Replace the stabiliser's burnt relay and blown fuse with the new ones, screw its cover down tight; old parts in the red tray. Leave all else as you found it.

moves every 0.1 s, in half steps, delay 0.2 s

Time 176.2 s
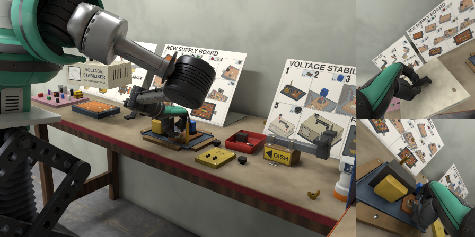C519 R505612537538592506566469568004t517533606i518561608m507543574r490540565l478541557e507545446 L427551592500600500453500411008t515464624i524441625m508441626r491466565l479460553e334516591

R510488503505494487500
R510496503505494487500l501500501
R507500503505496489500l501500501
hold
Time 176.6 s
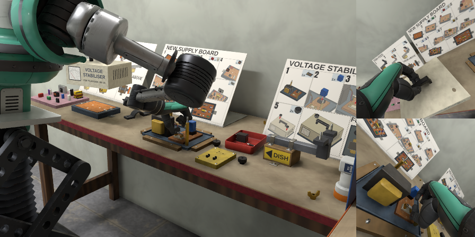C519 R507608538543590510562463569004t517533606i518561608m507543574r490540566l478539559e508544445 L427551592500600500453500411008t515464624i524441625m508441626r491466565l479460553e334516591

hold
hold
R500502500
R501506502
R501510502
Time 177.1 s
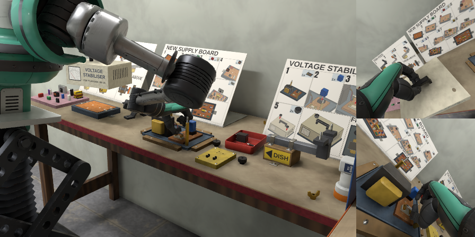C519 R508608539546588512559459569004t517533606i518561608m507543574r490540566l479539560e507545445 L427551592500600500453500411008t515464624i524441625m508441626r491466565l479460553e334516591

R500510500
R500512500t501501500
R500514500t501500501
R503516500t502500502e500500507
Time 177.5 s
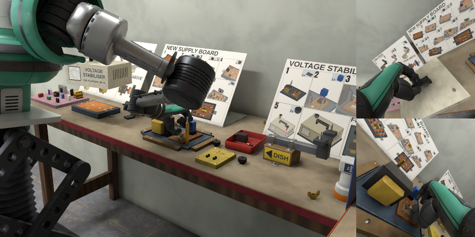C519 R508610539546588512559459569004t516533605i518561608m507543574r490540566l479539560e507546445 L427551591500600500453500411008t515464624i524441625m508441626r491466565l479460553e334516591

R503518500
R503516500t502498503
R501500502t503498504
Rt503496505
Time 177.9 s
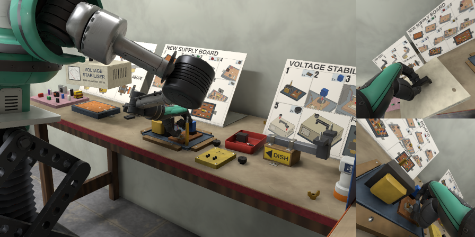C519 R507611539546588512559459569002t516536604i518561608m507543574r490540566l479539560e507546446 L427551591500600500453500411008t515464624i524441625m508441626r491466565l479460553e334516591

Rt503496504
Rt503497503
hold
hold
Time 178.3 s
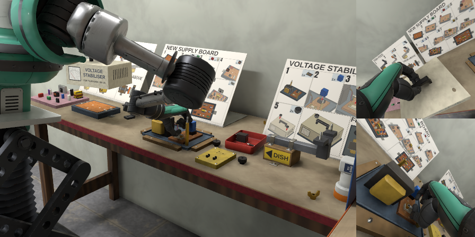C519 R507611539546588512559459569003t517534606i518561608m507543574r490540566l479539560e507545446 L427551591500600500453500411008t515464624i524441625m508441626r491466565l479460553e334516591

R499486498t503497502
R495466493500500503500
R494438492497498510500t500499500
R492420489491498519500t498501498
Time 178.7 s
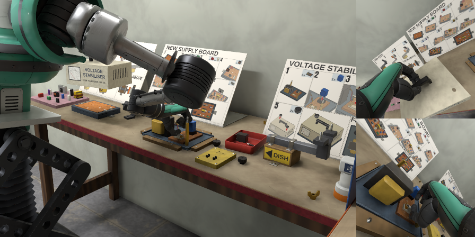C519 R507609539546588512559460570005t519532608i518561608m507543574r490540566l479539560e507545446 L427551592500600500453500411008t515464624i524441625m508441626r491466565l479460553e334516591

R493412487487496526500t498502498
R501418484486494532500
R524428468486494532500
R547440452488496528500 L503498498
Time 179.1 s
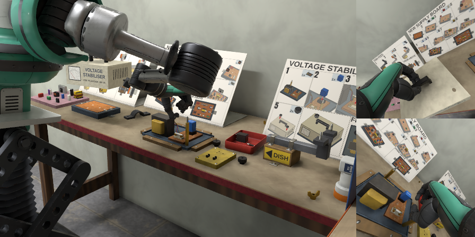C519 R505593536533594507563473573005t518533607i518561608m507543574r490540566l479539560e510538440 L427551591500600500453500411008t515464624i524441625m508441626r491466565l479460553e334516591

R568460437493498522500 L516498488
R579478431497498517500 L534498478500502500500
R585488427499500513500 L557500467501506502500
R587490428498500511500 L577502457503506500500
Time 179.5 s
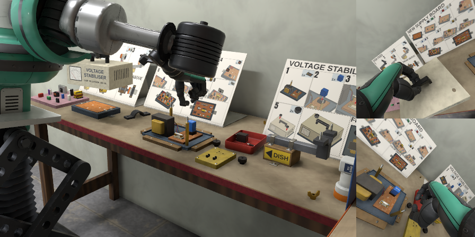C519 R515583526515599501565489576004t518533607i518561608m507543574r490540566l479539560e510525426 L430551590500600500453500412008t515464624i524441625m508441626r491466565l479460553e335516591

R587490428498500511500 L589502449502506499500
R587490428498500511500 L592502447502506499500e608500504
R580490430500500510500 L592502447502508499500e607496495
R574490438500498510500 L592500447502508499500e606496486
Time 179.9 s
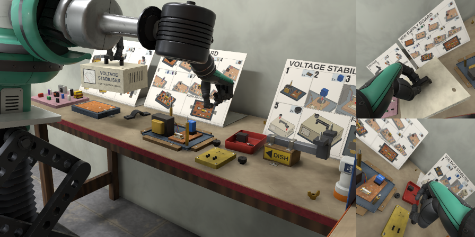C519 R532581511507600500565495576004t518533607i518561608m507543574r490540566l479539560e504516411 L445552582500600501450500414008t515464624i524441625m508441626r491466565l479460553e353518594

R557494452 L592502447502508499500e605500479
R538496468499500506500 L592502447502508499500e601498472
R518498484 L592504447502508499500e596498466
R507496495 L593500448502506499500e591494459
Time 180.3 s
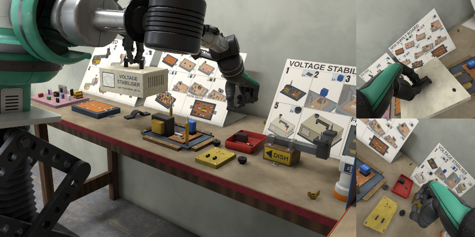C519 R545580500501600500565499576004t518533607i518561608m507543574r490540566l479539560e499512405 L465553571499600502445501417008t515464624i524441625m508441626r491466565l479460553e375518592

L592502447502506499500e590496453
L592502447502508499500e583496448
L593502448503508498500e579496441
L590506451503506498500e572496439
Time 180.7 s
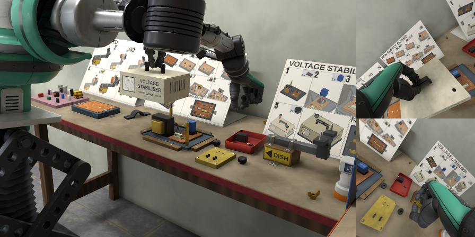C519 R547579499500600500565500576004t518533607i518561608m507543574r490540566l479539560e499511405 L484554560499600502441501419008t515464624i524441625m508441626r491466565l479460553e395517584

L570534460500506497500e553510450
L545564473e530526466
L521578488e512536482
L505578497e501538492
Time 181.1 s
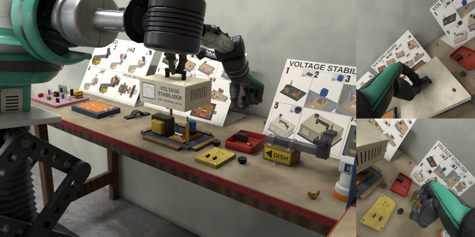C519 R547580499500600500565500576004t518533607i518561608m507543574r490540566l479539560e499511405 L501560551499600503437502422008t515464624i524441625m508441626r491466565l479460553e409517572

L497568500e496532498
L497554500e496524501
L497540500
L498532501
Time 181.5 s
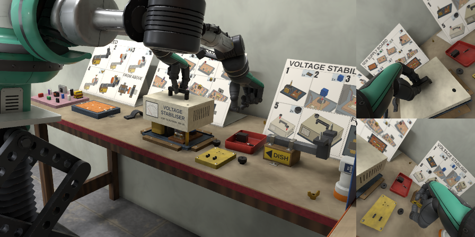C519 R547579499500600500565500576004t518533607i518561608m507543574r490540566l479539560e499511405 L502575550500600503438502422008t515464624i524441625m508441626r491466565l479460553e411524569

L498516501
hold
L499498498
hold
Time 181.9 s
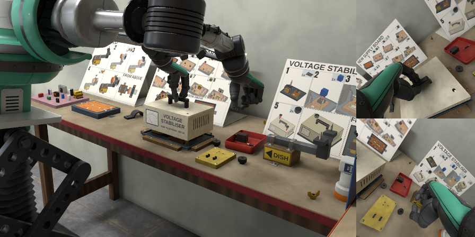C519 R547579499500600500565500576004t518533607i518561608m507543574r490540566l479539560e499512405 L502581550500600503438503422008t515464624i524441625m508441626r491466565l479460553e411528569

hold
L499502498
L499506498
L499510498503500500500
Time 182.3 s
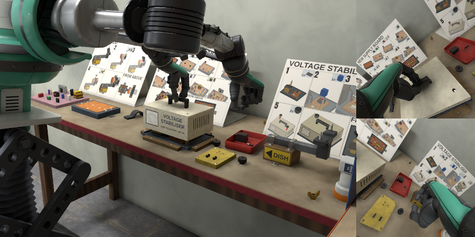C519 R547579499500600500565500576004t518533607i518561608m507543574r490540566l479539560e499512405 L502581550500600503438503422008t515464624i524441625m508441626r491466565l479460553e411528568

L499508498
L499508498
L499506498
L500504500
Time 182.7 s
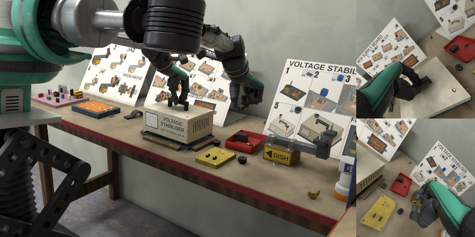C519 R547579499500600500565500576004t518533607i518561608m507543574r490540566l479539560e499512405 L502584550500600504438503422008t515464624i524441625m508441626r491466565l479460553e411529568

hold
hold
hold
hold
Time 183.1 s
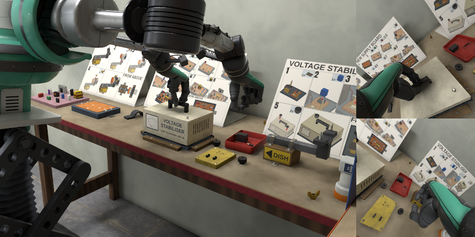C519 R547579499500600500565500576004t518533607i518561608m507543574r490540566l479539560e499512405 L502585550500600504438503422008t515464624i524441625m508441626r491466565l479460553e411530568

L499496498
hold
hold
L499498498504500499500
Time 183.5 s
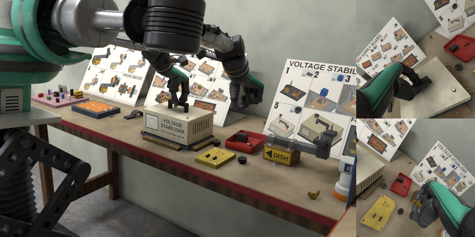C519 R547579499500600500565500576004t518533607i518561608m507543574r490540566l479539560e499512405 L502585550500600504438503422008t515464624i524441625m508441626r491466565l479460553e411530568

L499500496508500501500e505506489
L499502496508500501500
L499504496506500501500e503516490
L499504498
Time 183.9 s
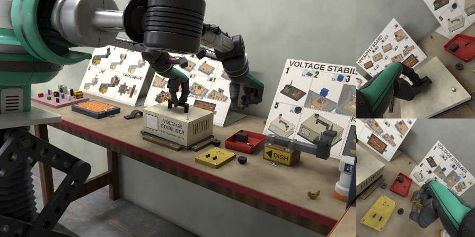C519 R547579499500600500565500576004t518533607i518561608m507543574r490540566l479539560e499511405 L502585549499600508437506422008t515464624i524441625m508441626r491466565l479460553e411530567

L499502498500500500500
L498498501489500495500
R499498498 L497498502479500491500
L497496502473500490500
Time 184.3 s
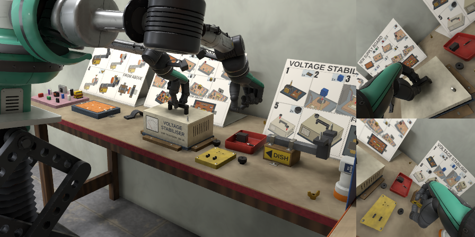C519 R547579499500600500565500576004t518533607i518561608m507543574r490540566l479539560e499512405 L502586549499600509438506422008t515464624i524441625m508441626r491466565l479460553e412532566

L497498502473500490500
L498498501478500493500
L497498500485500496500
L499498498
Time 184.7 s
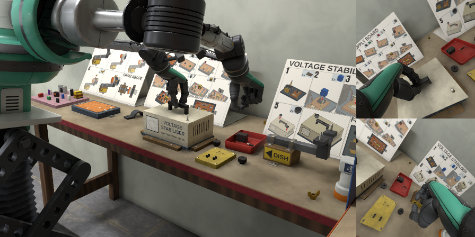C519 R547579499500600500565500576004t518533607i518561608m507543574r490540566l479539560e499511405 L502587550506599491438497422008t515464624i524441625m508441625r491466565l479460553e406535570

L498500497
L499502496508502504500
L500504493519502509500
L501504492524500510500
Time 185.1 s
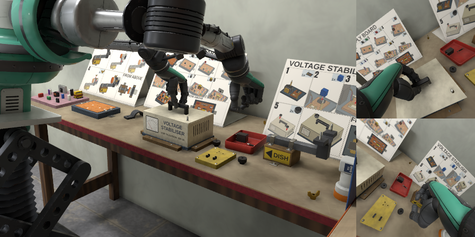C519 R547579499500600500565500576004t518533607i518561608m507543574r490540566l479539560e499511404 L502587550507599488438495422008t515464624i524441625m508441625r491466565l479460553e405536571

L501504494524500510500
L499500496516500506500
hold
L499500498501500502500
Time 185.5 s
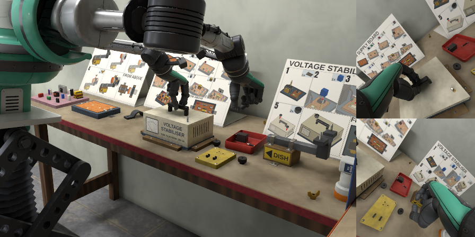C519 R547579499500600500565500576004t518533607i518561608m507543574r490540566l479539560e499511405 L502588549501600503437503422008t515464624i524441625m508440625r491466565l479460553e409535567

hold
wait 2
Rt500497504i499505506m499500504
Rt500485514i497518515m499502520
Rt501468518i502533517m498523543
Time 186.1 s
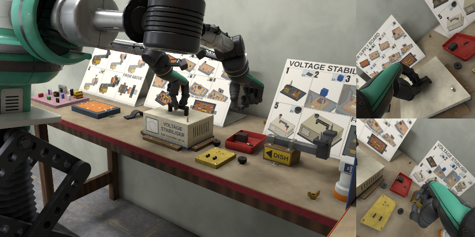C519 R547579499500600500565500576004t518533607i518561608m507543574r490540566l479539560e499511404 L502588549500600504438503422008t515463624i524441625m508440626r491466565l479460553e410534566

Rt498462512i503537509m500555545
Rt498470503i505526501m501554529
Rt497484498i506512498m502540508
Rm501518500
